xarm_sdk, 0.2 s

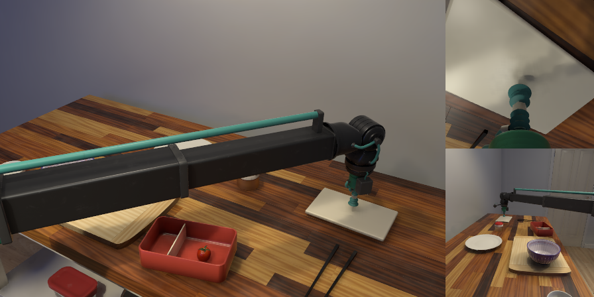R 201 -1063 35, 0 0 -100, 0 -100 0, 40. Camera -568 -551 676, 85 -20 -49, -24 -97 -1
arm.set_servo_cartesian([201.3, -1062.8, 34.9, 180.0, 0.0, 0.0])
arm.set_gripper_position(850)

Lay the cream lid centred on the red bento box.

arm.set_servo_cartesian([199.5, -1061.5, 18.7, 180.0, 0.0, 0.0])
arm.set_gripper_position(0)
